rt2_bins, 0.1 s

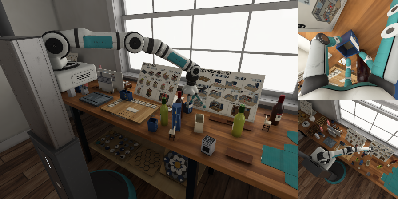R 628 -416 73, 3 12 -99, -96 28 0, 65, tips 0 -40 147, 112 -36 129, 24 33 147, -24 33 147, -113 -37 129. Base. Camera -320 -803 614, 71 54 -45, 58 -81 -6

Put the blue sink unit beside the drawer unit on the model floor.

0 129 128 127 128 128 128 179 128 131 128 128 128 128 127 126 128 130 126 128 128 128 128 128 128 128
